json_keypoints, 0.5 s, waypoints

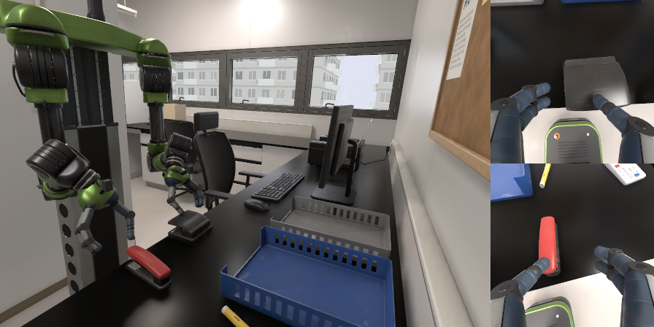R 471 -318 951, 59 -16 -79, -16 -98 8, 66, tips 0 -43 146, 12 41 146, -12 41 146. L 457 -16 921, 52 -2 -85, -13 -99 -5, 63, tips 0 40 144, 12 -41 146, -12 -41 146. Camera 996 -673 1291, -44 87 -24, 89 46 4
{"right": {"points": [400.6, -298.4, 1046.2, 478.1, -275.3, 947.6, 464.0, -360.3, 954.5], "thumb": [0.0, -42.7, 145.7], "index": [11.5, 40.8, 146.3], "middle": [-11.5, 40.8, 146.3]}, "left": {"points": [395.1, -13.3, 1023.1, 451.9, -57.2, 918.4, 462.6, 25.2, 922.7], "thumb": [0.0, 39.7, 144.5], "index": [11.5, -40.6, 146.4], "middle": [-11.5, -40.6, 146.4]}}

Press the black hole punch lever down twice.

{"right": {"points": [417.8, -293.2, 1042.1, 496.5, -267.9, 944.9, 483.5, -353.5, 950.8], "thumb": [0.0, -42.4, 145.8], "index": [11.5, 40.3, 146.5], "middle": [-11.5, 40.3, 146.5]}, "left": {"points": [398.5, -15.2, 1047.2, 454.0, -57.2, 939.8, 465.1, 31.1, 948.1], "thumb": [0.0, 45.3, 146.9], "index": [11.5, -40.6, 146.3], "middle": [-11.5, -40.6, 146.3]}}
